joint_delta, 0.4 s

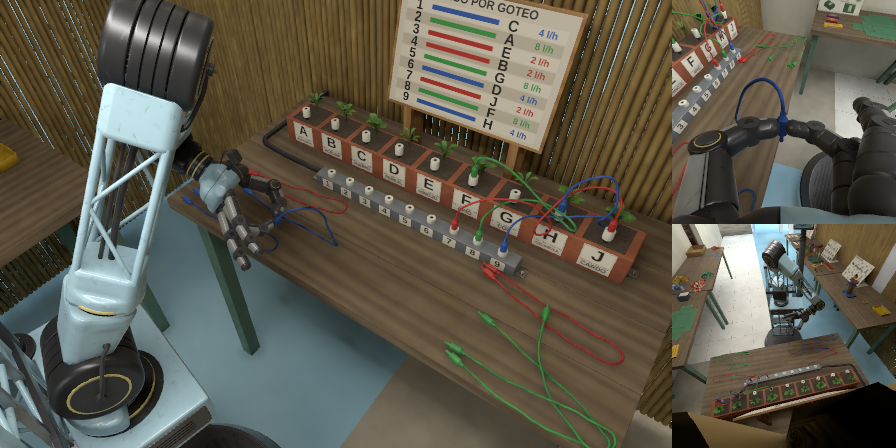R joints 12 29 64 135 113 -95 71, 475 83 197, 34 -79 -51, -92 -40 1, 6, tips 0 -17 158, 30 98 175, 0 12 161, -30 107 170. Torso joints 450. Base. Camera 120 -594 953, 42 56 -72, 76 -65 -6

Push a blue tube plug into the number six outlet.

R565493417515388470483494t500511493i500497502m500483489r500492504 B500500500
